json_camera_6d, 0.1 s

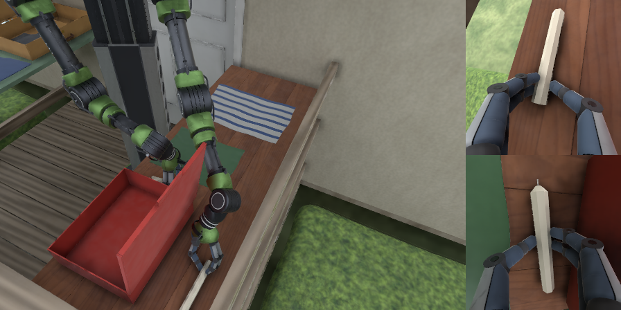R -224 113 1187, 4 83 55, -29 54 -79, 19, tips 0 -18 144, 12 18 146, -12 18 146. L -87 358 966, 0 99 11, -93 -4 37, 17, tips 0 17 144, 12 -14 145, -12 -19 146. Base. Camera 973, 4 -68 -73
{"right": {"position": [-0.224, 0.113, 1.187], "rotation": [0.956, 0.127, -0.263, -0.289, 0.541, -0.790], "gripper": 0.019, "thumb": [0.000, -0.018, 0.144], "index": [0.012, 0.018, 0.146], "middle": [-0.012, 0.018, 0.146]}, "left": {"position": [-0.087, 0.358, 0.966], "rotation": [-0.374, 0.104, -0.922, -0.928, -0.038, 0.372], "gripper": 0.017, "thumb": [0.000, 0.017, 0.144], "index": [0.012, -0.014, 0.145], "middle": [-0.012, -0.019, 0.146]}, "base": [0.000, 0.000, 0.000]}

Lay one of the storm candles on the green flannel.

{"right": {"position": [-0.225, 0.104, 1.186], "rotation": [0.970, 0.075, -0.231, -0.231, 0.576, -0.784], "gripper": 0.004, "thumb": [0.000, -0.007, 0.139], "index": [0.012, 0.009, 0.143], "middle": [-0.012, 0.009, 0.143]}, "left": {"position": [-0.085, 0.352, 0.965], "rotation": [-0.417, 0.083, -0.905, -0.909, -0.061, 0.413], "gripper": 0.002, "thumb": [0.000, 0.007, 0.140], "index": [0.012, -0.007, 0.143], "middle": [-0.012, -0.006, 0.142]}, "base": [0.000, 0.000, 0.000]}
